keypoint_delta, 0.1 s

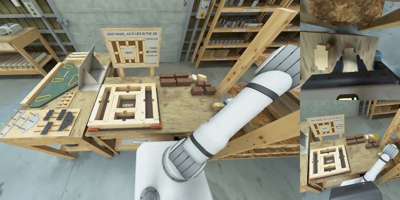R 564 658 382, 0 100 0, 19 0 -98, 37. Base. Head -2 52. Camera 718, 0 79 62, 100 0 0

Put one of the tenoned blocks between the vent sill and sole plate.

R499454500502500490498500510 B500500500 E500499
